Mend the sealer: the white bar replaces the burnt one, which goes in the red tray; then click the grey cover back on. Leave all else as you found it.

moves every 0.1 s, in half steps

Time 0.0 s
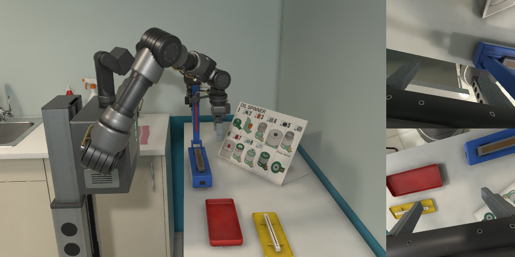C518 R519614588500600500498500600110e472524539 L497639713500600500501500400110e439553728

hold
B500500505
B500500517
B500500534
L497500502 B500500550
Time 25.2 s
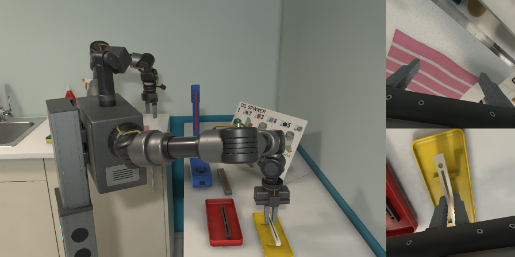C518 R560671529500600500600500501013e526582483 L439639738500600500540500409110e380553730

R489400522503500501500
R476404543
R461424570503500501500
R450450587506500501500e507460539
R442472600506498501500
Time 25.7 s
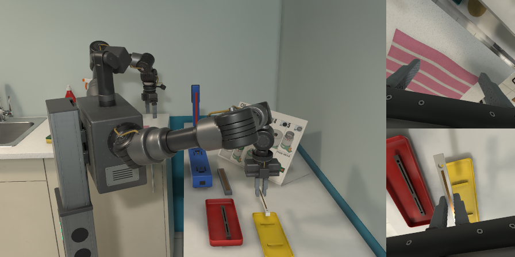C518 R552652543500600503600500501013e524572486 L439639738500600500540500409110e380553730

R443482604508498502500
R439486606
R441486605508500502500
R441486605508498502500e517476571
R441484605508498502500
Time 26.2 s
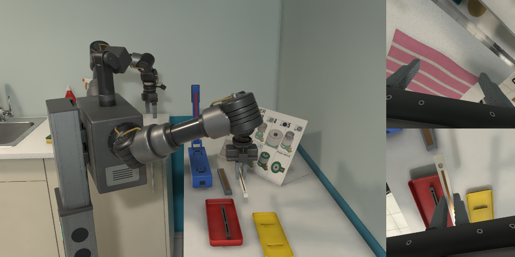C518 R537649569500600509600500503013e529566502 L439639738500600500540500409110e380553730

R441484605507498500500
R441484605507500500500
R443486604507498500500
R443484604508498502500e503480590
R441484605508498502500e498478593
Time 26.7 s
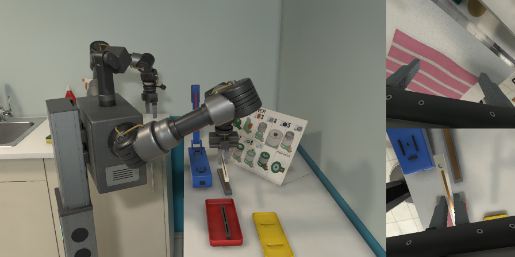C518 R523645595499599514600500504013e532561523 L439639738500600500540500409110e380553730

R440484604508500502500e492480595
R440484604507500500500
R442484603507498500500
R441484605507498500500
R441484605507498500500
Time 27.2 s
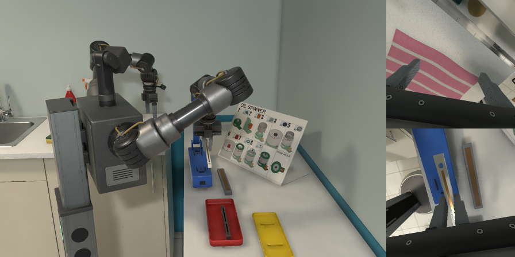C518 R508641620499598520600500505013e529557547 L439639738500600500540500409110e380553730

R443484604507498500500
R443484604507498500500e463490591
R445486598507500500500e461492585
R450486587507500500500e461494575
R462488565e471498554
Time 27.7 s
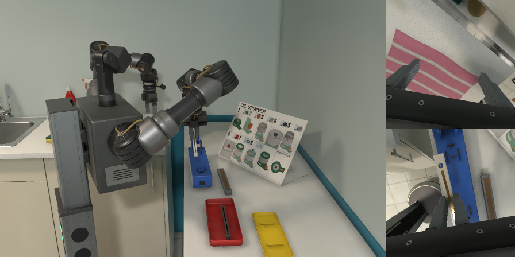C518 R495638644499597525600500505013e520555569 L439639739500600500540500409110e380553730

R477492540e479498533
R489496520503500501500e491500516
hold
hold
hold
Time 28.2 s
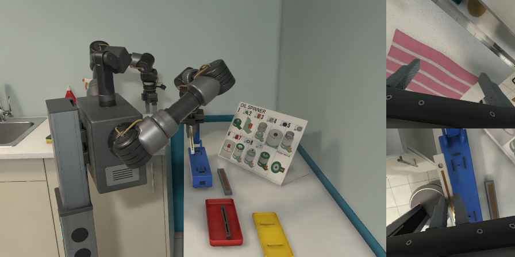C518 R493637648498596526600500505013e517555574 L439639738500600500540500409110e380553730

hold
R506512501494500499500
R512528504490500500500
R523556509480500499500
R532578512473500499500
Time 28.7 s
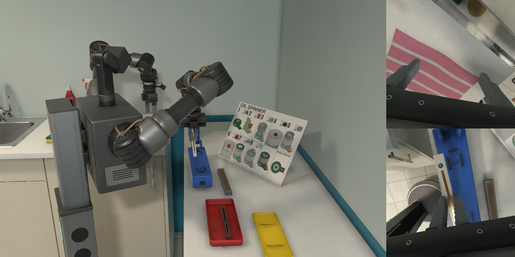C518 R496644649499599517600500506013e516558578 L439639738500600500540500409110e380553730

R536590514469498497500
R535588512472498497500
R523568509482500498500
R511548502492500498500
R503534498
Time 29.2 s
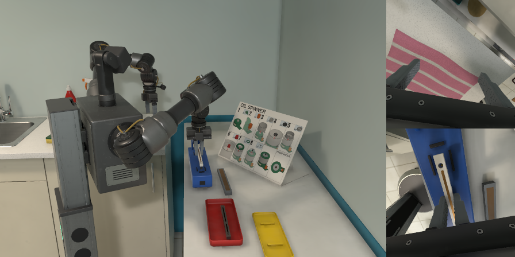C518 R502662651500600500600500506013e511569593 L439639739500600500540500409110e380553730

R501526497
R499522498
R501518502
hold
R500504500
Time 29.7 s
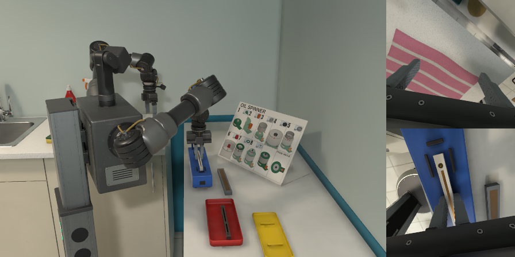C518 R502666651500600500600500506013e512572594 L439639738500600500540500409110e380553730

hold
hold
R500504500500500500517
hold
hold
hold
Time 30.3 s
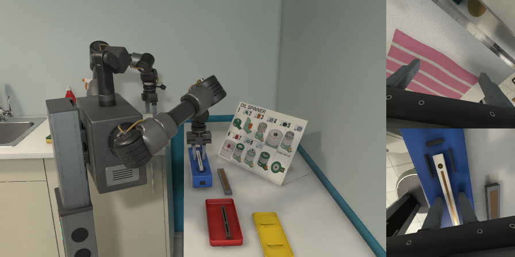C518 R502666651500600500600500506030e512573594 L439639738500600500540500409110e380553730

R500498500
R500488500
R502474499
R505450497
R513432491500500500510
R532428476
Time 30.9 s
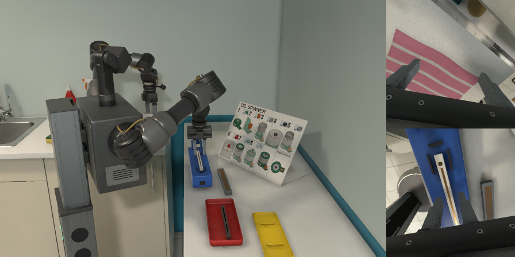C518 R503658651500600500600500506034e511567592 L439639738500600500540500409110e380553730

R556438462500500500517
R578462447
R586484442500500500508
R583494444500498500500e532488447
R574496452500498500503e523490455
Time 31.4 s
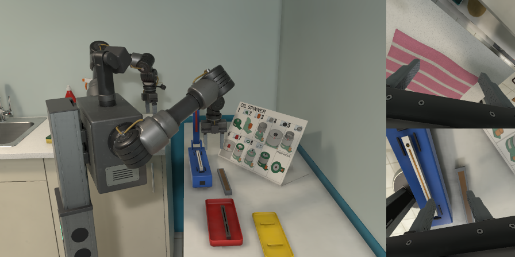C518 R520649639500600500600500507059e518561579 L439639738500600500540500409110e380553730

R553496464
R533498478
R517500489
hold
R500500500
